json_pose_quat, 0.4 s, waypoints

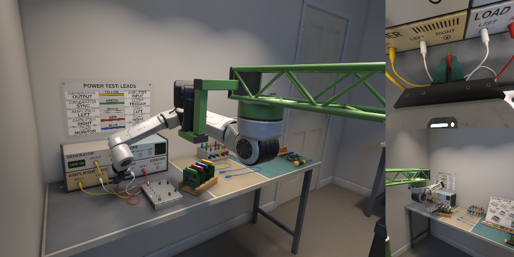R 860 333 52, 64 -1 -77, -1 -100 1, 14. Base. Camera -114 539 548, 82 -53 -24, -54 -84 4
{"arm": {"position": [0.860, 0.333, 0.052], "rotation": [0.004, 0.941, -0.002, 0.340], "gripper": 0.014}, "base": [0.000, 0.000, 0.000]}

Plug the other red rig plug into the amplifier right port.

{"arm": {"position": [0.867, 0.332, 0.051], "rotation": [0.004, 0.941, -0.004, 0.339], "gripper": 0.000}}
